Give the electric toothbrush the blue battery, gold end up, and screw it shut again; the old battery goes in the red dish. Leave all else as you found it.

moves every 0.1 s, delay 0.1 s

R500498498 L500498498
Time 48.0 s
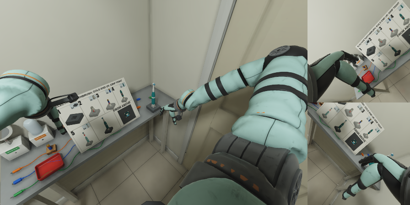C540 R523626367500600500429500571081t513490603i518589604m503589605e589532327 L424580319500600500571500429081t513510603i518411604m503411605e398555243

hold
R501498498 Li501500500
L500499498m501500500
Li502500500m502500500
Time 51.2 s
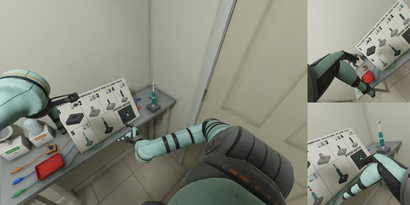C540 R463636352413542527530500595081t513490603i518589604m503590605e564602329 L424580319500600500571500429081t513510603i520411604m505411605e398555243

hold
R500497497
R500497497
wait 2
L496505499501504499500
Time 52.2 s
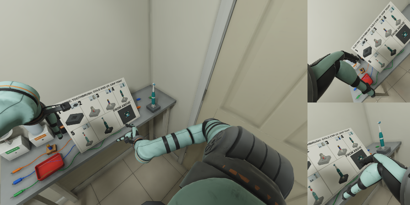C540 R463636351413542527530500595081t513490603i518589604m503590605e564602328 L419589320505600501556498417081t513510603i520411604m505411605e395567236

L482527500502518496500
L483527501502518496500
L484527501503518496500
R500498499 L484526501503517496500
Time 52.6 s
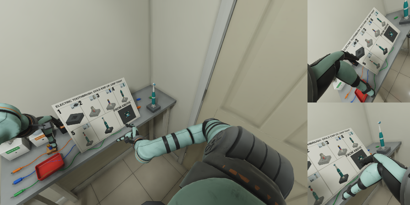C540 R463636352413542527530500595081t513490603i518589604m503590605e564602329 L412601321512599502531498405081t513510603i520411604m505411605e394578229

L485524501502515496500
L488518500502512497500
L492512500502509498500
L496506499
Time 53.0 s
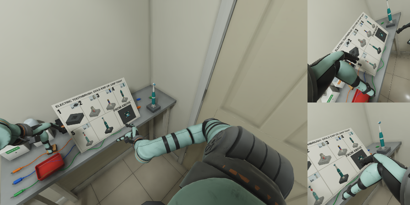C540 R463636352413542527530500595081t513490603i518589604m503590605e564602329 L406610322517599502512500401081t513510603i520411604m505411605e395583226

hold
hold
hold
hold
hold
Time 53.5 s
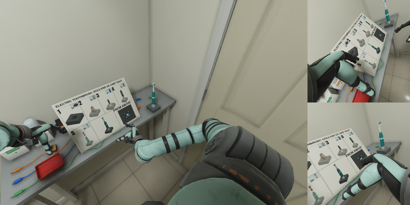C540 R463636352413542527530500595081t513490603i518589604m503590605e564602329 L406611322517599502512500401081t513510603i520411604m505411605e395583226

L500497498
hold
hold
L501498498
hold
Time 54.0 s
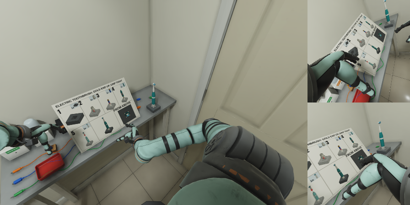C540 R463636352413542527530500595081t513490603i518589604m503590605e564602329 L406610322517599502512500401081t513510603i520411604m505411605e395583226

hold
B501500498
B507498490
B514496478
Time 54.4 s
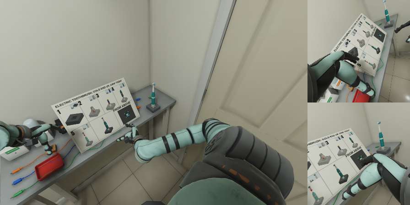C540 R463635352413542527530500595081t513490603i518589604m503590605e563602330 L406610322517599502512500401081t513510603i520411604m505411605e394583227

B522494466
B529492455
B535489445
B540488437
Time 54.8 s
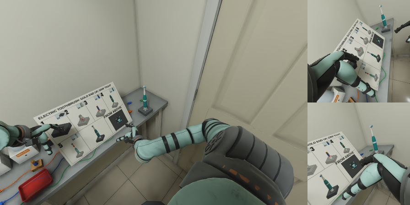C540 R463636352413542527530500595081t513490603i518589604m503590605e564602330 L406610322517598502512500401081t513510603i520411604m505411605e395583227

B544486431
B547485426
B548485424
B548485424
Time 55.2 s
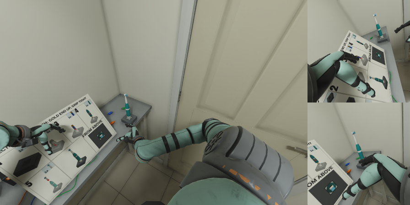C540 R463636352413542527530500595081t513490603i518589604m503590605e564602329 L406610322517598502512500401081t513510603i520411604m505411605e395583226

B547484426
B544485430
B540487436
B536490444
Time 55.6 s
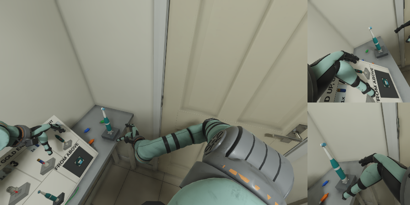C540 R464636351413542527530500595081t513490603i518589604m503590605e565601328 L407610321517598502512500401081t513510603i520411604m505411605e396583225

B530492454
R501497496500500500500 B523493464
B515495476
B507498488
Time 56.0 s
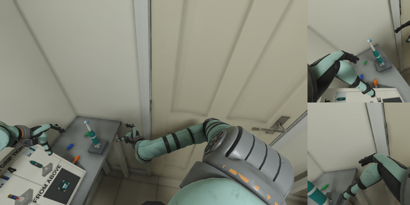C540 R464636351413542527530500595081t513490603i518589604m503590605e565601327 L407610321517599502512500401081t513510603i520411604m505411605e396583224

L501497496
hold
R499498498
hold
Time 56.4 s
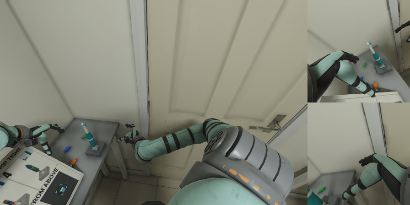C540 R463635352413542527530500595081t513490603i518589604m503590605e564602329 L406610321517599502512500401081t513510603i520411604m505411605e394583226

hold
hold
hold
hold
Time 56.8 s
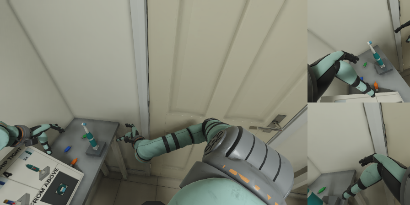C540 R463636351413542527530500595081t513490603i518589604m503590605e564601328 L406610321517599502512500401081t513510603i520411604m505411605e395583225

R493498493500504500500t500501500i500499500m500499500
R484498489500508500500t500506501i500494501m500493500
R477499486500511499500t500511501i500489501m500488500
R472500484500514499500t500515501i500486501m500488500
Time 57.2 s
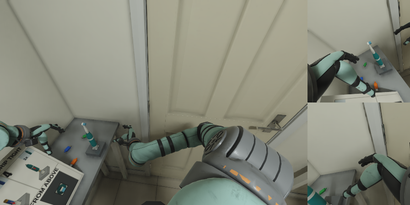C540 R457636349417542536539500592075t513495604i518583605m503583605e555608325 L406610321517599502512500401081t513510603i520411604m505411605e394583226

R468499482500515500500t500513500i500488500m500488500
R468499480500516500500t500511500i500489500m500489500
R469499480500516499500t500508500i500495500m500496500
R469498480499516499500t500503500i500499500m500499500e444508473
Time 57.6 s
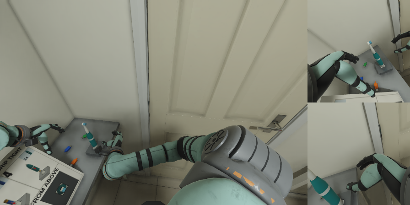C540 R444636342428543554560500580048t513509605i518569606m504570605e532618314 L406610321517599502512500401081t513510603i520411604m505411605e395583226

R471498482499515500500t500502500i500499500m500499500e447502475
R474499484500513500500t501513498i500491499m500494499e454498476
R480499488500510499500t500501500i500498500m500498500
R487498491499506499500t500498500m500498500
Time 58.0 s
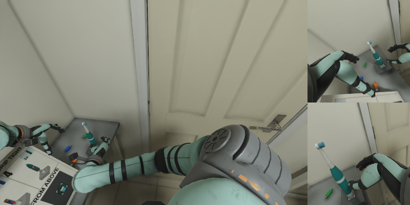C540 R433636336440544567575500566036t513517604i518564605m504567605e513618304 L406610321517598502512500401081t513510603i520411604m505411605e395583226

R495498495499503500500
hold
hold
hold
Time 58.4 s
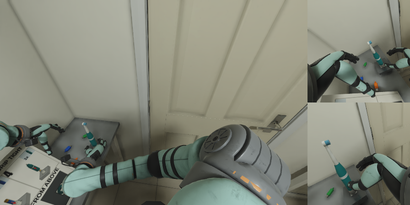C540 R431636335442544569577500564043t513511604i518567606m504567605e510617302 L406610321517599502512500401081t513510603i520411604m505411605e395583226

hold
hold
R501499500
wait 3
R496502506t500503500i500498500m500499500
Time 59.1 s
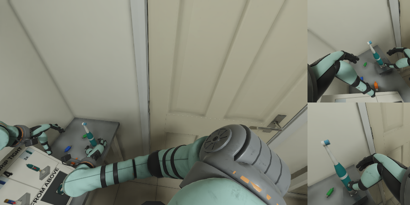C540 R431636335442544569577500564043t513511604i518567606m504567605e510617302 L406610321517598502512500401081t513510603i520411604m505411605e395583226

R491506512t500513499i500492499m500496500
R489508514t500503500i500498500m500499500
R489508514t501513498i500491499m500495499
R490507513t500495500i500502500m500499500
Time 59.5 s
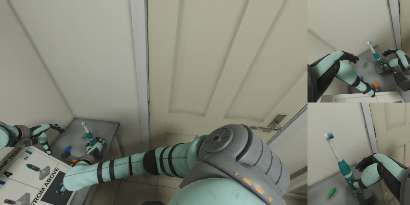C540 R426640341442544569577500564032t513519604i518562605m504565605e505614303 L406610321517599502512500401081t513510603i520411604m505411605e395583226

R491506511
R495503506m500501501
hold
Rm500501500
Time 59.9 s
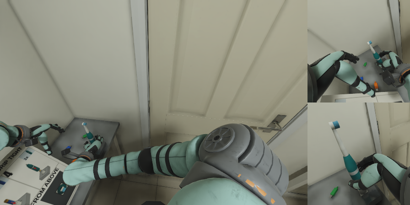C540 R424642344442544569577500564037t513514604i518564605m504564605e502612303 L406610321517598502512500401081t513510603i520411604m505411605e395583226

hold
Rt500503500i500498500m500497499
Rt500509500i500492500m500491500
R501498500t500512500i500489500m500488500
Rt500502500i500499500m500501500
